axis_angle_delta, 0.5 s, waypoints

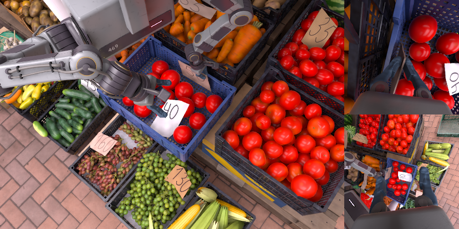R 341 -64 934, 20 53 -83, 72 -65 -24, 72. L 92 270 405, 21 21 -95, 34 -93 -13, 2. Base. Camera 698 -223 1671, -38 18 -91, 56 83 -6

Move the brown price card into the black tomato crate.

right position: 0.0 0.0 0.0
left position: 4.2 0.2 11.7; rotation: -0.95 -0.30 -0.08 4.4; gripper: 0.0
